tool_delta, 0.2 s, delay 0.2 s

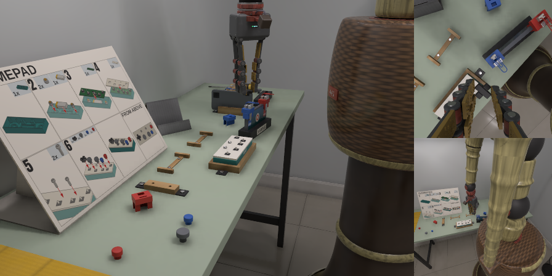R 107 215 972, 1 100 2, 93 -2 37, 26. Base. Camera 382, 0 35 94, 100 0 0

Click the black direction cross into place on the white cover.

R419421532501498497474 B500500500
